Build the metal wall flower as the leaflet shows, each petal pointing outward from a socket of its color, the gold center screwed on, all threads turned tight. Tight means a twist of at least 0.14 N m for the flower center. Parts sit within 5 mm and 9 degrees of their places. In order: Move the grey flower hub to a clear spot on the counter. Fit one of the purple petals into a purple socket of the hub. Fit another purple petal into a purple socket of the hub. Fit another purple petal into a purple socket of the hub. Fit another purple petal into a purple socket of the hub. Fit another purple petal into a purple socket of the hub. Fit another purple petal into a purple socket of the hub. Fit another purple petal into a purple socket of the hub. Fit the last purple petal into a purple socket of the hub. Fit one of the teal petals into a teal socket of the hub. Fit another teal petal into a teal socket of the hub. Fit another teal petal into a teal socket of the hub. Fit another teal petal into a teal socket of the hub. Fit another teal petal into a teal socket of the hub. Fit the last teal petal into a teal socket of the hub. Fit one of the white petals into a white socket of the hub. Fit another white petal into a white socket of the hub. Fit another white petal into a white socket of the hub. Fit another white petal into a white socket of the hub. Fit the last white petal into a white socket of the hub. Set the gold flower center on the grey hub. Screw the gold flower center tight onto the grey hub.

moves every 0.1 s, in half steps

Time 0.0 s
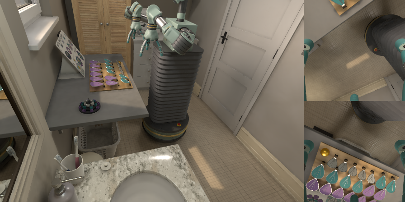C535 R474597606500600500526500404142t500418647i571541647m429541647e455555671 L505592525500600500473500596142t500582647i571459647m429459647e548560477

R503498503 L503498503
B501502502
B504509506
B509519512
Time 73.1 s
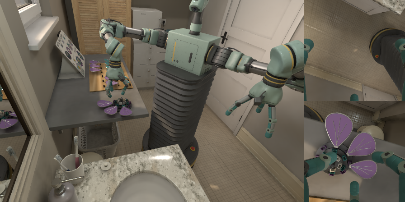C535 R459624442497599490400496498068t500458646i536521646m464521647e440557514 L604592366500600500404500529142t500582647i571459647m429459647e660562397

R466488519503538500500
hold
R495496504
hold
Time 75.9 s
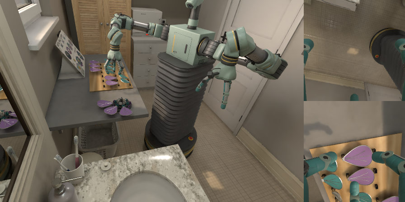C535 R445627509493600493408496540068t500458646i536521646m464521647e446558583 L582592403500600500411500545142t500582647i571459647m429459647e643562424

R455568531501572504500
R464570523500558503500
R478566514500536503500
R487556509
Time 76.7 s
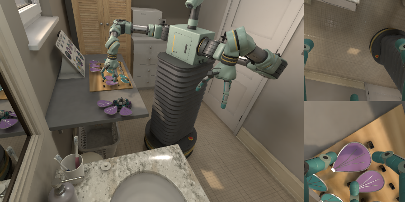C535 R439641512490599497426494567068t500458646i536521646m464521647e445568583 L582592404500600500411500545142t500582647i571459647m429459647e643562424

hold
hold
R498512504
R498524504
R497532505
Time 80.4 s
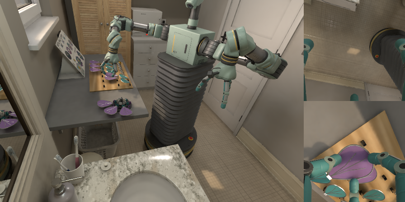C535 R438629510483598496431491572052t500467646i531517646m470517646e446560582 L582592404500600500411500545142t500582647i571459647m429459647e643562424

R505454350502572499500
R512478331501580502500
R522500333501580502500
R528522349501576504500
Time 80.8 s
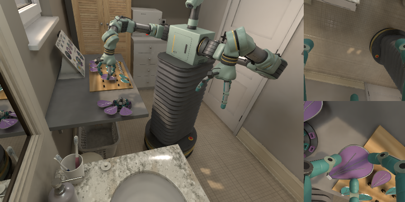C535 R439624486484599504465490593052t500467646i531517646m470517646e454558554 L582592403500600500411500545142t500582647i571459647m429459647e643562424

R524550390500558506500
R516574430498538504500
R508582469
R502574490
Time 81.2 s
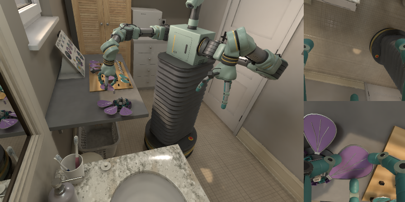C535 R442633471484598509490489599052t500467646i531517646m470517646e463566535 L582592403500600500411500545142t500582647i571459647m429459647e643562424

R500548500498502501500
R500524503
hold
hold
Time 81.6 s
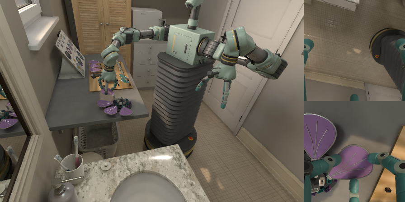C535 R442639470484598509491490599052t500467646i531517646m470517646e464570534 L582592404500600500411500545142t500582647i571459647m429459647e643562424

hold
hold
R500506506
R500516506
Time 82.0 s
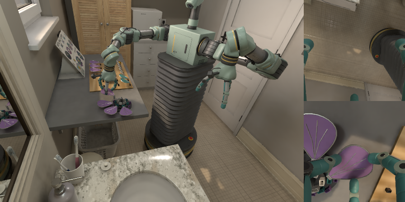C535 R442640470484598509491490599052t500467646i531517646m470517646e464570534 L582592404500600500411500545142t500582647i571459647m429459647e643562424

R500520506
R500520506498500501500
R501516504
R501514504
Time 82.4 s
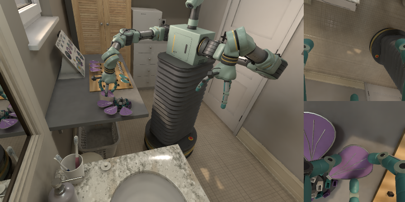C535 R442643471483598508491490599052t500467646i531517646m470517646e464572535 L582592404500600500411500545142t500582647i571459647m429459647e643562424

R501510504
R501510504
hold
hold
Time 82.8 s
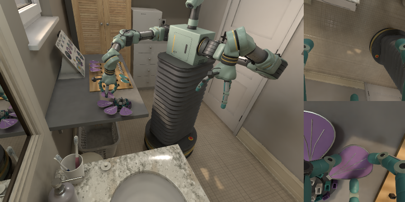C535 R442645471483598508491490599052t500467646i531517646m470516646e464574535 L582592404500600500411500545142t500582647i571459647m429459647e643562424

hold
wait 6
R501502504
R501506504
R501510504
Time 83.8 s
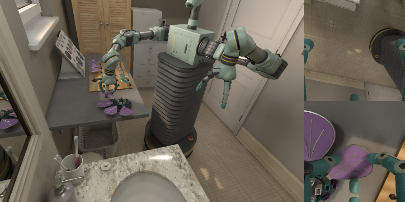C535 R442646471483598508491490599052t500467646i531517646m470516646e464574535 L582592404500600500411500545142t500582647i571459647m429459647e643562424

R501510504m514493495
Rt500505499i490495497m510495497
Rt500498500i498500499m501500499
Rt500494501i503503500m495503500
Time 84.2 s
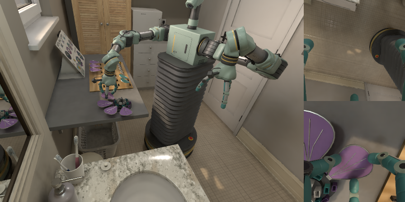C535 R442647471483598508491491599053t500466646i531517646m470516646e464575535 L582592404500600500411500545142t500582647i571459647m429459647e643562424

Rt500493501i505504501m494504501
Ri506504501
hold
Rm499501500
R503494503
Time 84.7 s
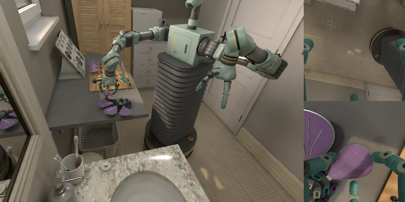C535 R442647471483598508491490599065t500459647i535520647m465520647e464575535 L582592404500600500411500545142t500582647i571459647m429459647e643562424

R505478503
R508456503
R506428510
R502410524499496498500
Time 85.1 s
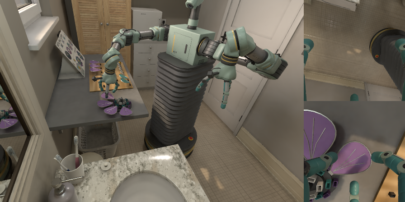C535 R442643471483598508491490599066t500459647i536520647m465520647e463572535 L582592403500600500411500545142t500582647i571459647m429459647e643562424

R494402558500482497500e462442560
R487410596500466494500t500499500i501500500m499501500e442444601
R479436635501450492500e429452641
R472462664501440492500t500499500e428466671
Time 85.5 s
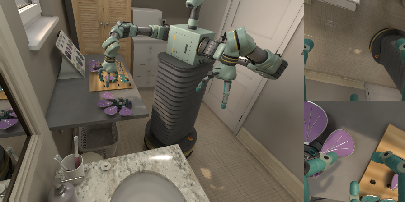C535 R441629482484599506477491597067t500459647i536520647m464521647e455562549 L582592403500600500411500545142t500582647i571459647m429459647e643562424

R471484681501434492500e437480687
R471494686501432492500e450494693
R473506682501432492500e467504688
R473518671499436493500e483512682
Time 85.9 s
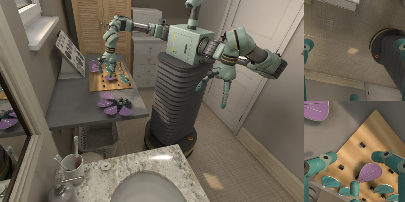C535 R436627509487599500444493583067t500458647i536520647m464521647e446560579 L582592404500600500411500545142t500582647i571459647m429459647e643562424

R479540647499450496500
R481558619499464496500
R487568580
R489566549
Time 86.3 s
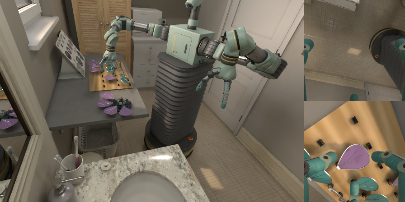C535 R433635529489599496426495567068t500458647i536520647m464521647e446564601 L582592404500600500411500545142t500582647i571459647m429459647e643562424

R494546524
hold
hold
hold
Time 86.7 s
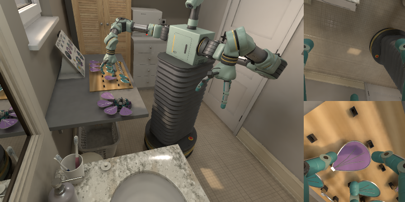C535 R432641532490599497426495567068t500458647i536520647m464521647e446567603 L582592404500600500411500545142t500582647i571459647m429459647e643562424

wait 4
R500498500
hold
R500498500
hold
hold
R500512500
